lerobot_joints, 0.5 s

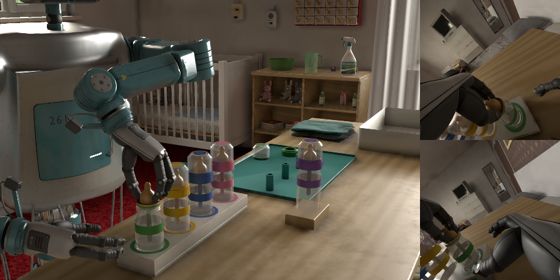R joints 35 58 -56 105 -12 7 146, 500 -141 884, 6 96 -26, 100 -6 0, 73, tips 15 3 124, 21 91 126, 4 90 126. L joints 102 -5 -97 85 62 -102 120, 505 -48 944, 0 0 -100, -85 -52 0, 24, tips 14 -28 124, 21 -66 125, 4 -67 125. Torso joints 263. Base. Camera 1260 -578 1291, -71 66 -25, 68 73 -1
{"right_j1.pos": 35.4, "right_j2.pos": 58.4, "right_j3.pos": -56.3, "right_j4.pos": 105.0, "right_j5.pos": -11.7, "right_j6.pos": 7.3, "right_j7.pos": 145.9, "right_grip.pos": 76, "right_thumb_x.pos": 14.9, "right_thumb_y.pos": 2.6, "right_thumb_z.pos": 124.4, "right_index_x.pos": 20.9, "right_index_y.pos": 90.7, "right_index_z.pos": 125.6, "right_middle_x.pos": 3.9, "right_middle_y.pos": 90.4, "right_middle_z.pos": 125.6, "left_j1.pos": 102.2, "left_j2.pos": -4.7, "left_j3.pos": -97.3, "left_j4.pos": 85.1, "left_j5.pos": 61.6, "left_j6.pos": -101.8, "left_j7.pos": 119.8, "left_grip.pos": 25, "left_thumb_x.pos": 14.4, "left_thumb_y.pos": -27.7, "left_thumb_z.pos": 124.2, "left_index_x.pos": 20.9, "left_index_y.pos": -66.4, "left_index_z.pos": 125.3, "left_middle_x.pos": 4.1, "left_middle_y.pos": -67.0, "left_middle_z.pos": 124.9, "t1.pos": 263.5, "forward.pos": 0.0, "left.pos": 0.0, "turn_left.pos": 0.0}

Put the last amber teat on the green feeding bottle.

{"right_j1.pos": 35.4, "right_j2.pos": 58.4, "right_j3.pos": -56.3, "right_j4.pos": 105.1, "right_j5.pos": -11.7, "right_j6.pos": 7.3, "right_j7.pos": 145.9, "right_grip.pos": 76, "right_thumb_x.pos": 14.8, "right_thumb_y.pos": 2.8, "right_thumb_z.pos": 124.5, "right_index_x.pos": 20.8, "right_index_y.pos": 90.6, "right_index_z.pos": 125.7, "right_middle_x.pos": 4.0, "right_middle_y.pos": 90.0, "right_middle_z.pos": 125.6, "left_j1.pos": 104.1, "left_j2.pos": -4.1, "left_j3.pos": -95.2, "left_j4.pos": 85.8, "left_j5.pos": 63.0, "left_j6.pos": -103.6, "left_j7.pos": 118.7, "left_grip.pos": 36, "left_thumb_x.pos": 14.3, "left_thumb_y.pos": -20.3, "left_thumb_z.pos": 124.4, "left_index_x.pos": 21.0, "left_index_y.pos": -73.5, "left_index_z.pos": 125.4, "left_middle_x.pos": 4.0, "left_middle_y.pos": -74.0, "left_middle_z.pos": 124.9, "t1.pos": 263.4, "forward.pos": 0.0, "left.pos": 0.0, "turn_left.pos": 0.0}
